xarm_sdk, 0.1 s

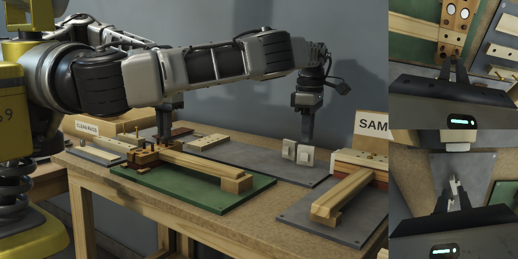R 599 -311 949, 0 0 -100, -98 -21 0, 25. L 396 16 943, 0 0 -100, 0 100 0, 14. Base. Camera -303 -725 1220, 72 65 -26, 67 -75 -1
right.set_servo_cartesian([598.9, -310.8, 948.6, -179.9, -0.2, -77.6])
right.set_gripper_position(190)
left.set_servo_cartesian([396.1, 16.1, 943.2, -179.9, -0.2, -179.8])
left.set_gripper_position(107)
base.move(0.0, 0.0, 0.0)

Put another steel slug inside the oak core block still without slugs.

right.set_servo_cartesian([598.9, -310.7, 948.6, -179.9, -0.2, -77.6])
left.set_servo_cartesian([396.1, 16.1, 935.2, -179.9, -0.1, -179.8])
left.set_gripper_position(0)
base.move(-0.1, 0.0, 0.0)
